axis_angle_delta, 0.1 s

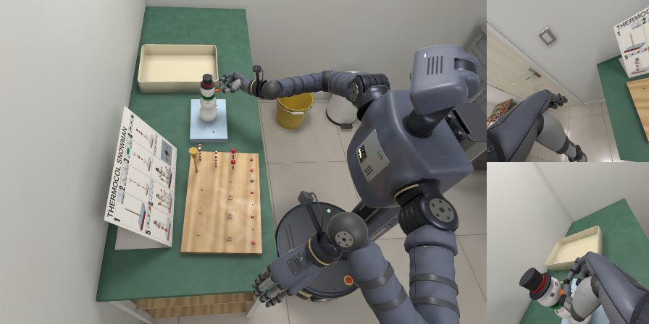R 546 -462 198, 93 6 -35, 3 -99 -9, 1, tips 18 35 106, 19 57 108, 7 44 65, -10 42 57, -22 41 52. L 462 316 349, 0 0 -100, -92 -38 0, 96, tips 15 12 123, 21 -106 124, 4 -106 125, -13 -107 122, -28 -104 102. Base. Camera 619 469 1090, -12 -53 -84, -99 11 7

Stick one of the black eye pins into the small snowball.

right position: 0.2 0.3 0.0; rotation: 0.01 0.60 0.80 1.9; gripper: 0.0; thumb: 0.0 0.2 -0.1; index: 0.1 -0.4 -0.2; middle: 0.0 0.0 0.0; ring: 0.0 -0.1 0.0; little: 0.0 -0.1 0.1
base: 0.0 0.0 0.0
